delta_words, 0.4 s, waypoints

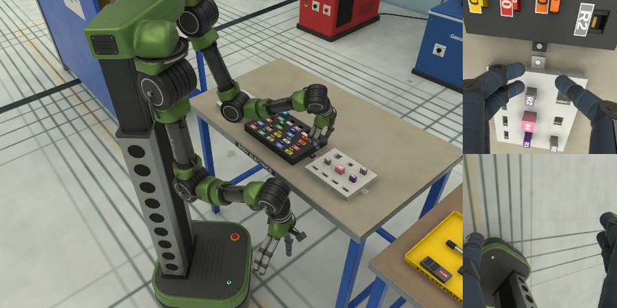R 60 1004 649, -19 89 -42, -64 -44 -63, 126, tips 0 -75 146, 12 74 147, -12 74 147. L 280 994 1166, -9 99 -6, 79 10 60, 34, tips 0 26 145, 12 -25 146, -12 -25 147. Base. Camera 1080, -5 66 75, 100 7 0

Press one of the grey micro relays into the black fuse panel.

R right 0 tipaway 0i500500500m500500500 L right 25 down 33 near 58 tipaway 0 open 1t500500500i500500500m500500500 B500500500
